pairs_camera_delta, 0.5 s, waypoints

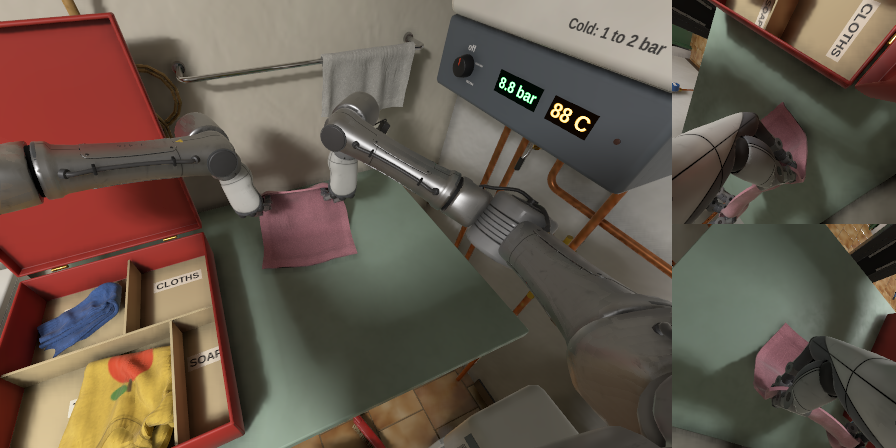R -7 -95 799, -35 5 94, 9 100 -1, 0, tips 17 40 136, 26 52 135, 9 55 137, -11 52 131. L -195 -60 766, 14 -6 99, -32 -95 -2, 0, tips 17 -41 136, 25 -51 135, 9 -55 137, -11 -52 131. Base. Head -12 46. Camera 647, 0 -69 -72

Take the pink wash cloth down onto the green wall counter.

R: position x=-5 y=-2 z=+26 rotation rx=-2.5 ry=+0.4 rz=-0.4 thumb thumb_x=+5 thumb_y=+37 thumb_z=-16 index index_x=-7 index_y=-18 index_z=-8 middle middle_x=-3 middle_y=-12 middle_z=-6 ring ring_x=+0 ring_y=+0 ring_z=+0 | L: position x=-5 y=-4 z=+27 rotation rx=-2.5 ry=+0.4 rz=-0.3 grip=+1 thumb thumb_x=+5 thumb_y=-37 thumb_z=-17 index index_x=-6 index_y=+16 index_z=-8 middle middle_x=-3 middle_y=+13 middle_z=-7 ring ring_x=+0 ring_y=+0 ring_z=+0 | base forward=+0 left=+0 turn_left=+0.0
